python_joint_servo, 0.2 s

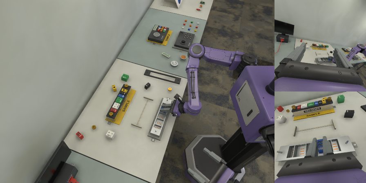R joints 94 24 62 114 -5 113 86, 532 -103 69, 77 -30 -56, -36 -93 0, 20. L joints 152 122 54 128 109 55 -41, 455 325 362, 71 -70 -7, -68 -71 19, 94. Torso joints 752. Base. Camera 705 583 1178, 0 -59 -80, -100 0 1
right.servo_j([1.636, 0.421, 1.088, 1.985, -0.091, 1.971, 1.495])
right.gripper.move(0.020)
left.servo_j([2.645, 2.126, 0.936, 2.231, 1.908, 0.963, -0.710])
left.gripper.move(0.094)
torso.move(0.752)
base.move(0.000, 0.000, 0.000)

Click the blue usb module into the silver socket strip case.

right.servo_j([1.587, 0.405, 1.068, 1.944, -0.118, 1.942, 1.527])
right.gripper.move(0.011)
left.servo_j([2.648, 2.119, 0.928, 2.225, 1.911, 0.958, -0.711])
